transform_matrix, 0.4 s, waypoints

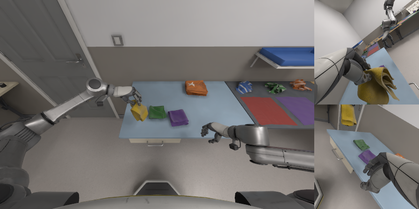R 393 -295 913, -6 12 -99, 88 47 1, 30, tips 15 28 134, 25 73 135, 6 74 135, -12 75 132. L 554 114 1038, 8 -43 -90, -15 89 -44, 6, tips 16 -37 135, 27 -58 136, 6 -60 138, -11 -54 132. Base. Head 0 48. Camera 129 -3 1498, 67 0 -74, 0 -100 0
right matrix: -0.466 0.883 -0.059 0.393 0.874 0.470 0.124 -0.295 0.138 0.006 -0.990 0.913; gripper: 0.030; thumb: 0.015 0.028 0.134; index: 0.025 0.073 0.135; middle: 0.006 0.074 0.135; ring: -0.012 0.075 0.132
left matrix: -0.985 -0.152 0.076 0.554 -0.170 0.886 -0.431 0.114 -0.002 -0.437 -0.899 1.038; gripper: 0.006; thumb: 0.016 -0.037 0.135; index: 0.027 -0.058 0.136; middle: 0.006 -0.060 0.138; ring: -0.011 -0.054 0.132
base: 0.000 0.000 0.000
head: -0.001 0.837

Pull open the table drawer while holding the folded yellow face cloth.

right matrix: -0.466 0.883 -0.061 0.395 0.874 0.470 0.122 -0.294 0.137 0.004 -0.991 0.913; thumb: 0.015 0.028 0.133; ring: -0.012 0.074 0.132
left matrix: -0.986 -0.152 0.075 0.556 -0.169 0.886 -0.432 0.115 0.000 -0.438 -0.899 1.038; gripper: 0.000; thumb: 0.019 -0.061 0.127; index: 0.023 -0.045 0.131; middle: 0.006 -0.049 0.132; ring: -0.011 -0.052 0.131
base: -0.034 -0.021 0.000
